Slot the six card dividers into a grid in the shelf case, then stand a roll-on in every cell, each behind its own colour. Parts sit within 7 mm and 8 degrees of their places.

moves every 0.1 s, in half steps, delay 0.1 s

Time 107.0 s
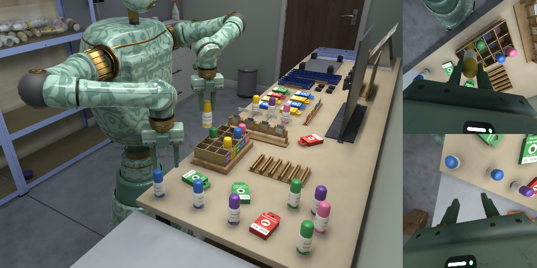C529 R473631443500600500600500508050e401566434 L505622524501600502597499523031e533556589

hold
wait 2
L501498502
hold
hold
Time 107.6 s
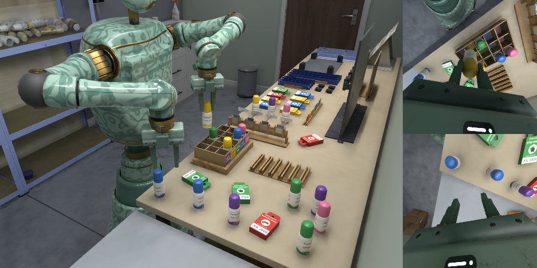C529 R473631443500600500600500508050e401566434 L505623524501600502597499523031e533557589

hold
L502524501498500499500
L504550501
L502564501498498499500
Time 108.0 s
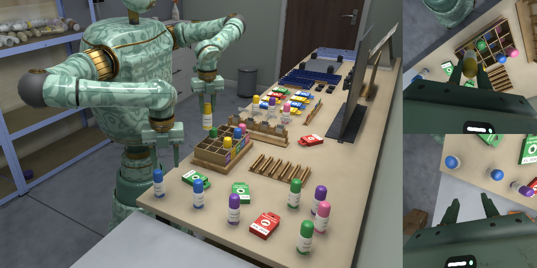C529 R473631443500600500600500508050e401566434 L506626524501600501597499523031e533558589

L500570500
L498562501
L500550500
L500558500
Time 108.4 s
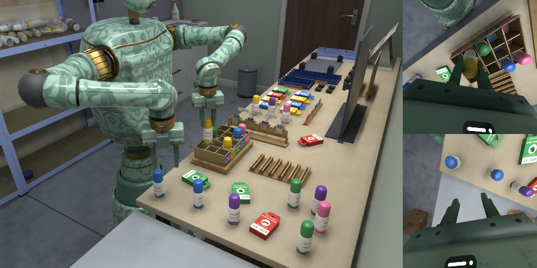C529 R473631443500600500600500508050e401566434 L506641524502600500597498524031e535568588

L500568500
L498556501
L498534501
L498514501
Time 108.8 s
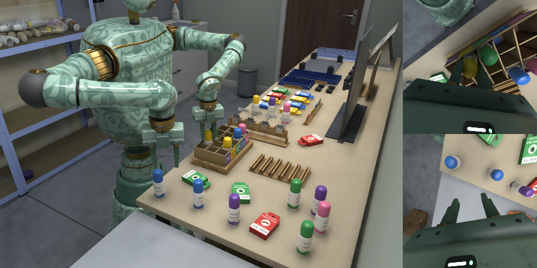C529 R473631443500600500600500508050e401566434 L506654524502600501597498523031e534577586

hold
hold
L501500502500500500519
hold
hold
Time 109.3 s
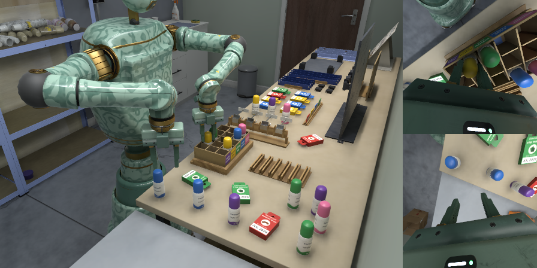C529 R473631443500600500600500508050e401566434 L506655524502600500597498523042e534578586

L498498501
L498494501
L500474500
L503452503
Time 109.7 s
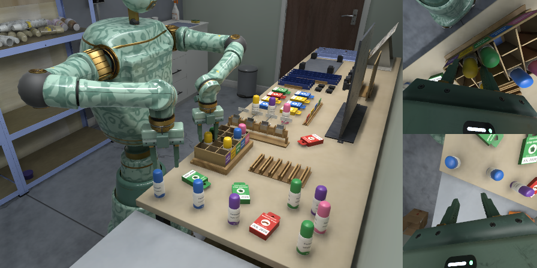C529 R473631443500600500600500508050e401566434 L506654524502600500597498523050e534578586

L514436513
L530434525e515462540
L557456543
L578486560
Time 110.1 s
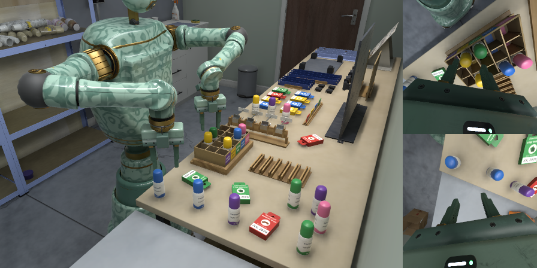C529 R473631443500600500600500508050e401566434 L509642527502600500597498524050e536570591

L586498568
L586500568
L586500566
L586500566
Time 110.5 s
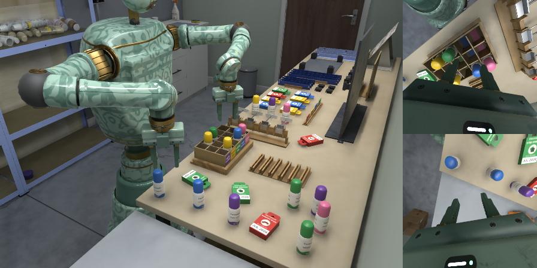C529 R473631443500600500600500508050e401566434 L527640541501600500597499523050e541570610

L586500568
L586500568
L586500566
L586500566
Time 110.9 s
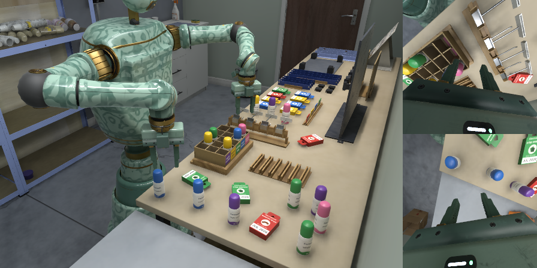C529 R473631443500600500600500508050e401566434 L547640556501600500597499523050e541572627

L586500566
L586500566
L586500566
L586498566
